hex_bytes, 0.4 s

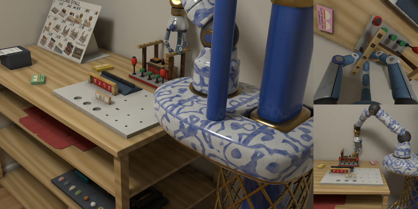R 91 493 1576, -1 100 -2, -69 1 73, 22, tips 0 -18 147, 16 11 147, -16 10 146. Base. Camera 647, 1 43 90, 100 -1 0

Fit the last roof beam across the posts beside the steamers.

80A8057C0800800800CF88007C87FC81C8188017E48197FD800800800
